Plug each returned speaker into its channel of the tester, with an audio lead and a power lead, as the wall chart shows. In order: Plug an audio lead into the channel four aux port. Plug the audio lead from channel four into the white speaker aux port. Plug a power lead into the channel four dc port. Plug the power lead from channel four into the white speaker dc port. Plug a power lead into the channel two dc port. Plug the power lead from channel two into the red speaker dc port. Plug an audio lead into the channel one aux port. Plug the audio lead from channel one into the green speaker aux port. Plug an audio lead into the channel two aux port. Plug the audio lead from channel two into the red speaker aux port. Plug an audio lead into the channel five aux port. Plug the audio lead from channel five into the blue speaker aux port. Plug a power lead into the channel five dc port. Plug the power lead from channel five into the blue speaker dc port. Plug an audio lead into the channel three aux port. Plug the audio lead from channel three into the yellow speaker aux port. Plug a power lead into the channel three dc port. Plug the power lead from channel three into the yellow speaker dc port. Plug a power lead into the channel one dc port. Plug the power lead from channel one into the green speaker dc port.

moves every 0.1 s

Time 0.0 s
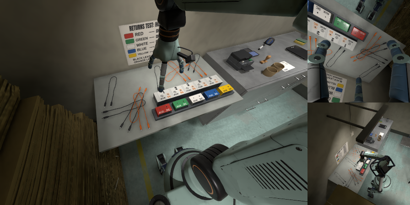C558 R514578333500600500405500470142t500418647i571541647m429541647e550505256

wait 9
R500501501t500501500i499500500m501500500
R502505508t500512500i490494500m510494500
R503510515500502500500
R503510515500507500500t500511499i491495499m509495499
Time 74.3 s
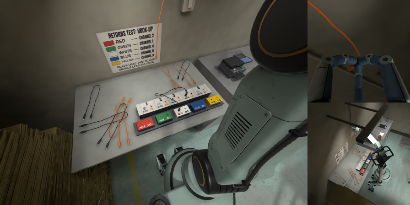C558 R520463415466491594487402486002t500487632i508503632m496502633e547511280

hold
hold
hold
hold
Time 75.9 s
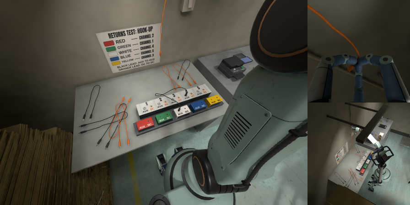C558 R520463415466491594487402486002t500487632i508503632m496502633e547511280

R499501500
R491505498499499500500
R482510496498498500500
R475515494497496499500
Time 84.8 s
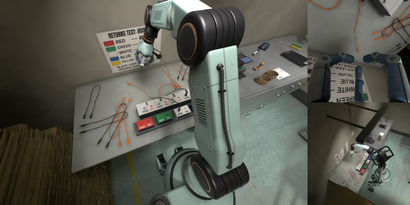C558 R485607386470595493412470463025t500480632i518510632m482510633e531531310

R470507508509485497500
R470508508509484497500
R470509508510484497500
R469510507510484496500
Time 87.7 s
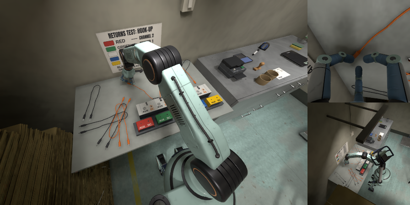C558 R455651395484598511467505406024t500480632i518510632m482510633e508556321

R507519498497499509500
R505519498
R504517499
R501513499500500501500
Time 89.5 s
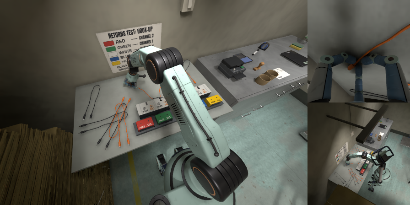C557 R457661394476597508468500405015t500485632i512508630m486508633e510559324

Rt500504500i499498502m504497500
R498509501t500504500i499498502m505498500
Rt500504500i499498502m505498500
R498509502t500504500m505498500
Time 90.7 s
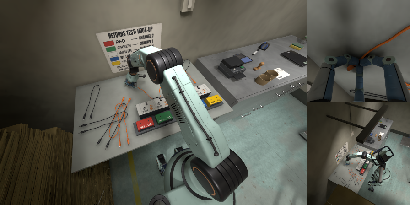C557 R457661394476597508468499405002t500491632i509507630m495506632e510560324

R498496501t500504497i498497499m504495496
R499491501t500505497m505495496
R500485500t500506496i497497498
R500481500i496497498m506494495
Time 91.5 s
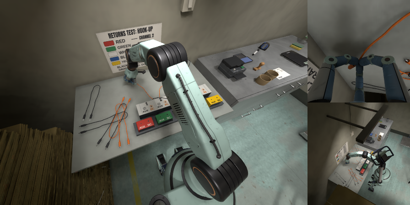C558 R457651394475597509468500405001t500491633i508506630m495505632e512554321

Rt500509494
Ri493496495
R500498500t500510493i492495494m511491491
R500490500i491494493m512491490
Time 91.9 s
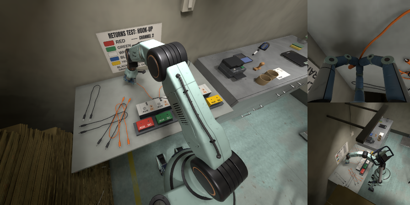C558 R457651394475597508468500405001t500492633i508505630m495505632e512554321

R501481500t500511492m512491489
R502473500i490494493m512490489
R502467500501500500500
R502460500504499499500
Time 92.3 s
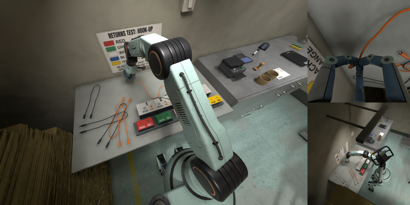C558 R458640394475596509468501405000t500492633i508505630m495505633e514549319

R503454499507499498500
R503451499509499499500
R503449499509499499500i490494492
R503449500509499499500
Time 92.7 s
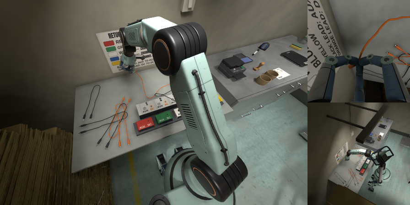C558 R459619394477595520469513406000t500492633i508505631m495505633e517537310

R503449500510499500500
R502450499511500500500
R502450498511500500500
R502449499511499500500
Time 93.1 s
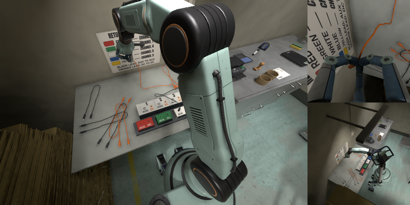C558 R461597394477591535470528409000t500492633i508505631m495505633e522526301

R502450500510499501500
R501450500510500501500
R501450499511500501500
R501449499512500502500
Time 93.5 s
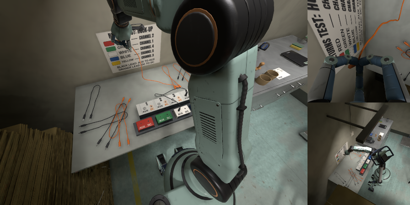C558 R461575394475584549470541414000t500492633i508505631m495505633e526520292

R502450499511500502500
R501450499511501502500
R500450499512501502500
R500450499512500503500
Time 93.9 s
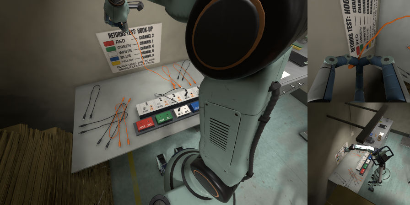C558 R462553394473573563468555423000t500492633i508505631m495505633e529515286

R501450500511500503500
R501450500511501503500
R500451500512501504500
R500450499512501504500
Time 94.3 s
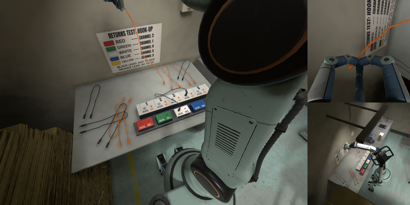C558 R462531394471560574464565433000t500492633i508505631m495505633e532513281

R500449499512501504500
R500452500511501504500
R500455500511501504500
R500460500510501504500
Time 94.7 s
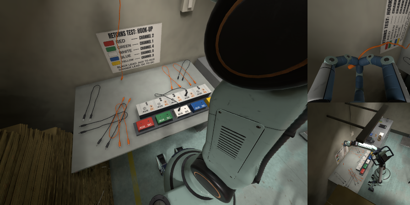C558 R462510394469546583460573445000t500492633i508505631m495505633e532512279

R500465499509501504500
R500473499507501503500
R500480500505501502500
R500488501
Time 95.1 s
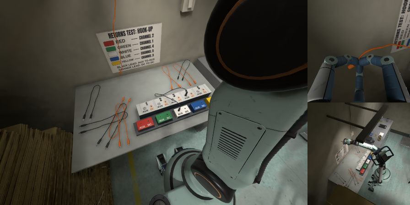C558 R462497394468535588456577453000t500492633i508505631m495505632e532512279

hold
hold
hold
hold
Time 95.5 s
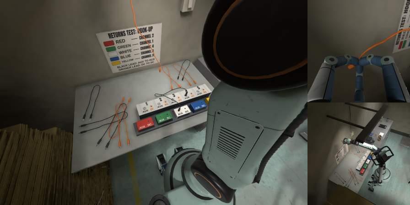C558 R462496394468535588456577454000t500492633i508505631m495505632e531513280

hold
hold
hold
hold
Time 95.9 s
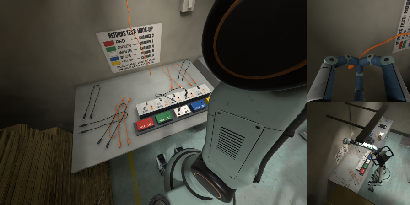C558 R462496394468535588456577454000t500492633i508505631m495505632e531513280

hold
hold
hold
hold
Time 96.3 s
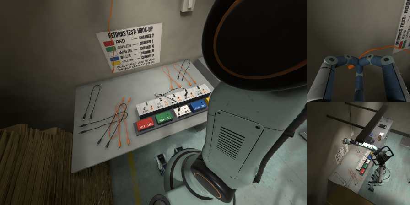C558 R462496394468535588456577454000t500492633i508505631m495505632e531513280

hold
hold
hold
hold
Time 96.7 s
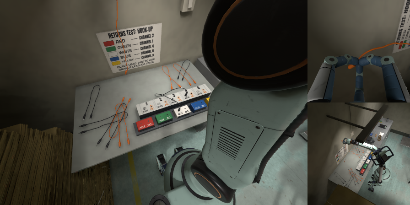C558 R462496394468535588456577454000t500492633i508505631m495505632e531513280

hold
hold
hold
hold
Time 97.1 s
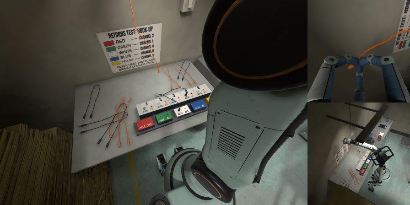C558 R462496394468535588456577454000t500492633i508505631m495505632e531513280

hold
hold
hold
hold
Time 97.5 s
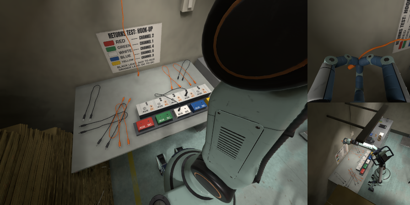C558 R462496394468535588456577454000t500492633i508505631m495505632e531513280

hold
hold
hold
hold
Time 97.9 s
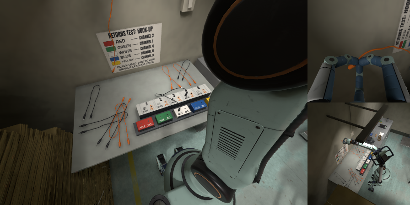C558 R462496394468535588456577454000t500492633i508505631m495505632e531513280

hold
hold
hold
hold
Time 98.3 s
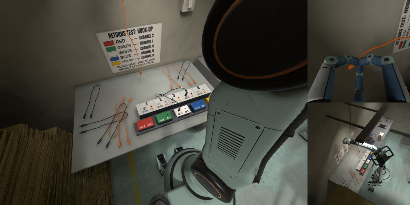C558 R462496394468535588456577454000t500492633i508505631m495505632e531513280

hold
hold
hold
hold
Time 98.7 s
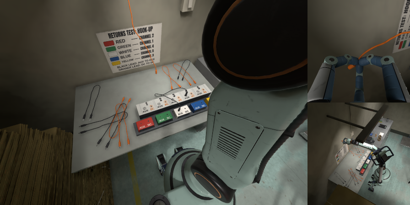C558 R462496394468535588456577454000t500492633i508505631m495505632e531513280

hold
hold
hold
hold
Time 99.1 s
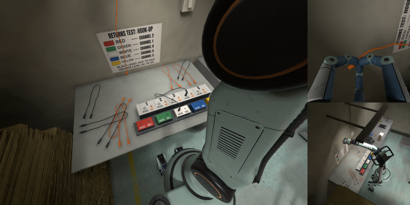C558 R462496394468535588456577454000t500492633i508505631m495505632e531513280

hold
hold
hold
hold
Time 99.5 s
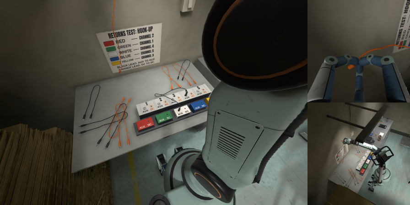C558 R462496394468535588456577454000t500492633i508505631m495505632e531513280

hold
hold
hold
hold
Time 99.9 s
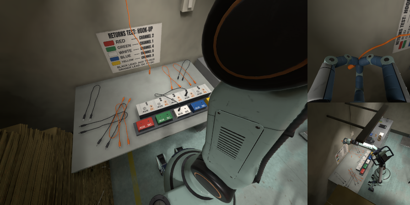C558 R462496394468535588456577454000t500492633i508505631m495505632e531513280

hold
hold
hold
hold
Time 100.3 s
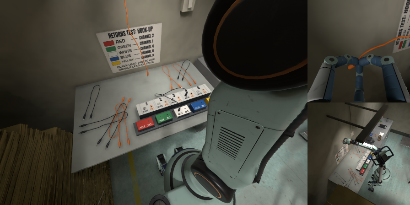C558 R462496394468535588456577454000t500492633i508505631m495505633e531513280

hold
hold
hold
hold
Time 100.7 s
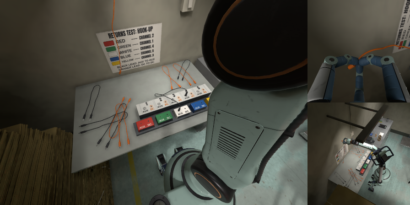C558 R462496394468535588456577454000t500492633i508505631m495505633e531513280

hold
hold
hold
hold
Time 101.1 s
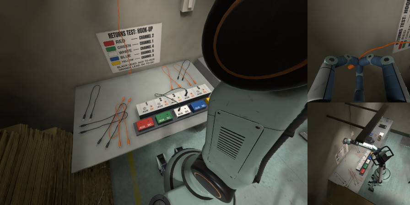C558 R462496394468535588456577454000t500492633i508505631m495505633e531513280

hold
hold
hold
hold
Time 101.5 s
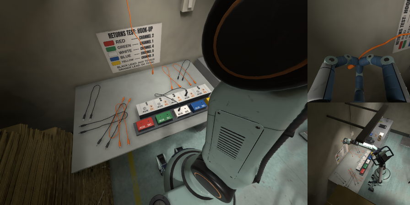C558 R462496394468535588456577454000t500492633i508505631m495505633e531513280

hold
hold
hold
hold
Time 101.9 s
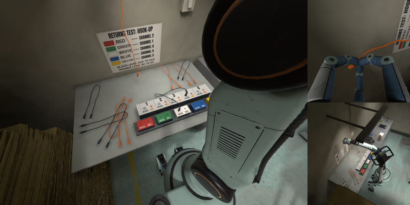C558 R462496394468535588456577454000t500492633i508505631m495505633e531513280

hold
hold
hold
hold
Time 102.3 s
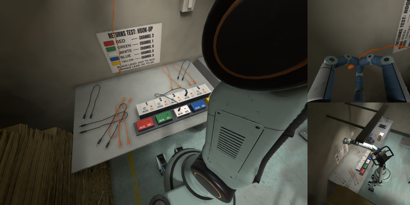C558 R462496394468535588456577454000t500492633i508505631m495505633e531513280

hold
R493506502499500501500
R485513505497500503500
R480520508494500505500
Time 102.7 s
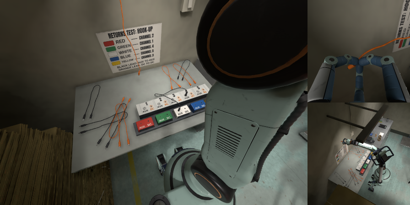C558 R459499396468536588454575452000t500492633i508505631m495505633e529514281

R480524509491501507500
R490530506487503507500
R502534501485504506500
R516533496484505506500t500513491i489493491m514490487
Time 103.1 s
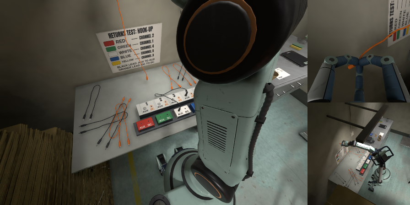C558 R455511398467547582445561443000t500492633i508505631m495505633e526516285

R526530493483507506500t500515489i486492488m516488484
R530527491484508506500t500517487i484491486m518487481
R531527490484508505500t500518484i482489482m521485477
R531526490484509505500t500520482i480488479m523484474
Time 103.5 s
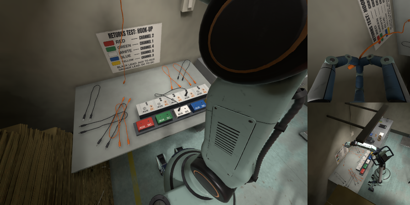C558 R467524394470562572434541437000t500493633i508505631m496505632e533513282

R530526491484509505500t500522480i478487476m524483471
R529526492484510505500
R529526492484510505500m524483471
R529526492484510505500
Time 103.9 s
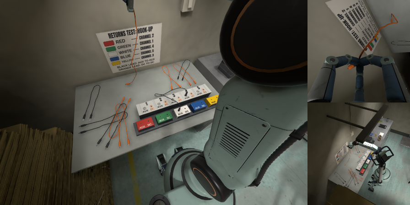C558 R479536389474575560422520441000t500493633i507505631m496505632e537511279

R529525492485511505500
R528525492485511505500i477486476
R527525492485511505500
R527524493486511505500
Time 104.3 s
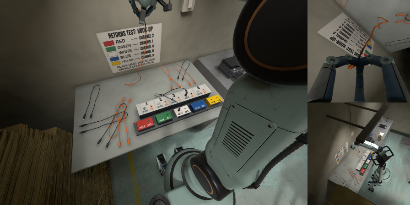C558 R491547385475585547412501452000t500493634i507505631m496505632e540511278

R527524493486512505500m524483471
R526524493486512505500t500521482i478487478m523483474
R525524493486512505500t500519484i480488481m521484477
R525523493486512505500t500516487i484491486m517487483
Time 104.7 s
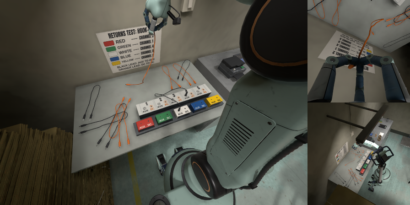C558 R503558382475591533406485469000t500493634i507504632m497505633e543510279

R525523493486512505500t500513490i488493490m513489487
R525523493487512505500
R524522494487512505500t500513490m513489487
R524522493487512505500
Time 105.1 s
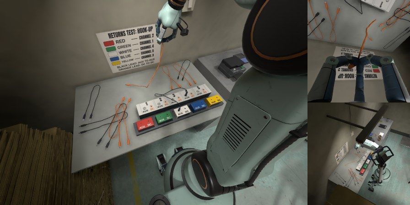C558 R512566379473594521404475488000t500493634i508504632m496506633e544511281

R524522494487512506500
R523521494487513506500
R523521494487513506500
R523521493487512506500
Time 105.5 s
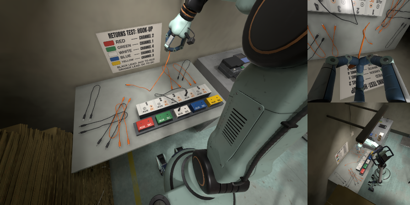C558 R523577375466594508408465515000t500493634i508504632m497506633e547512284

R523521493487512506500
R522521494488513506500
R522521494488513506500
R522520494488512506500
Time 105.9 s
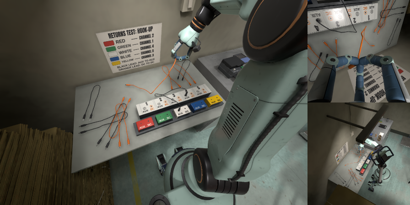C558 R531585372458591499415461536000t500493634i508504632m497506633e550514289

R521519494488512507500
R521519494488513507500
R521519493488513507500
R521519493488512507500
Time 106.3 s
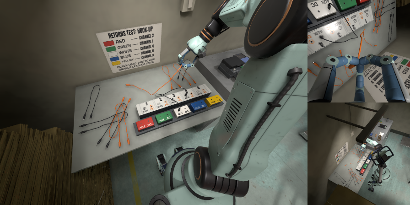C558 R541594369446584492430462560000t500493634i508504632m497506633e555517294

R520519494488512508500
R519519495489512508500
R519520494489512508500
R519520493489512509500
